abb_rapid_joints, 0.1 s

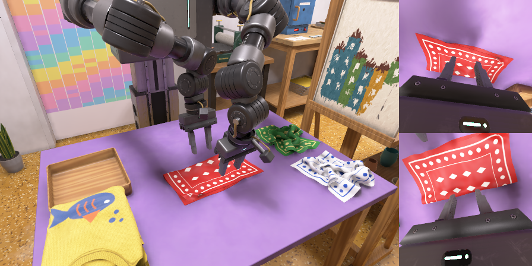R joints 89 -6 -118 111 -71 -25 26, 407 -11 871, 26 1 -97, 3 -100 0, 44. L joints 90 -12 -130 54 -61 37 -15, 538 14 873, -27 0 -96, 7 -100 -2, 44. Torso joints 790. Base. Camera 1003 -319 1335, -76 39 -52, 45 89 0
T_ROB_R: MoveAbsJ [88.6,-6.0,-117.7,111.5,-71.0,-24.7,25.5], vmax, fine, tool0;
T_ROB_R: g_MoveTo 44.3;
T_ROB_L: MoveAbsJ [90.0,-12.2,-130.5,53.7,-61.2,37.1,-15.5], vmax, fine, tool0;
T_ROB_L: g_MoveTo 43.9;
Set_torso [790.0];
Set_base [0.0,0.0,0.0];

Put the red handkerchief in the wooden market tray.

T_ROB_R: MoveAbsJ [89.4,-8.3,-119.0,110.1,-69.8,-23.5,28.1], vmax, fine, tool0;
T_ROB_L: MoveAbsJ [88.8,-13.3,-129.4,51.0,-62.8,36.8,-20.8], vmax, fine, tool0;
Set_torso [788.5];
